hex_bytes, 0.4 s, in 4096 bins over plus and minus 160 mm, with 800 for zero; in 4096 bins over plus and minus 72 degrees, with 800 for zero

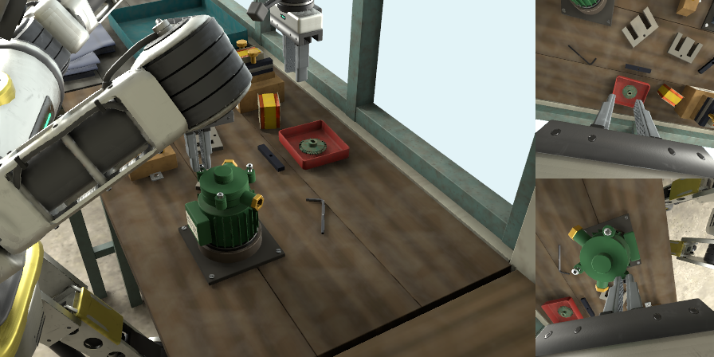R -125 519 733, 0 100 0, -92 0 -38, 8. L 38 462 938, 0 100 0, -43 0 90, 34. Base. Camera 679, -2 60 80, 100 3 0

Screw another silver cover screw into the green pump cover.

7FF80180080780B6B5CB0800800800800800800B1D800800800
